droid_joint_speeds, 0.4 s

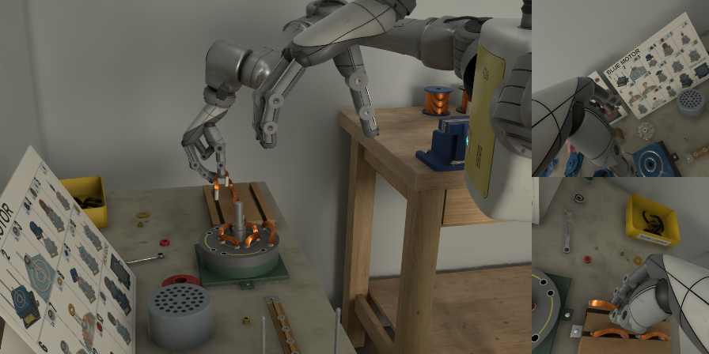R joints 81 56 -81 115 74 -76 81, 611 -146 126, -37 2 -93, 93 -3 -37, 3, tips 17 40 134, 25 60 135, 7 59 135, -11 47 60. L joints 108 112 -68 136 -84 93 -111, 368 351 374, 0 0 -100, -92 -39 0, 104, tips 9 10 133, 25 -112 135, 6 -113 135, -11 -113 131. Torso joints 694. Base. Camera 321 1020 566, 15 -92 -35, -99 -16 0

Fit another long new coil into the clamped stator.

[0.08, -0.11, 0.05, 0.12, 0.06, -0.32, 0.89, 1.00, 0.000, 0.000, 0.000, 0.000, 0.000, 0.000, 0.000, 0.000, 0.000, 0.000, 0.000, 0.000, 0.00, 0.00, 0.00, 0.00, 0.00, 0.00, 0.00, 0.00, 0.000, 0.000, 0.000, 0.000, 0.000, 0.000, 0.000, 0.000, 0.000, 0.000, 0.000, 0.000, 0.000, 0.000, 0.000, 0.000]
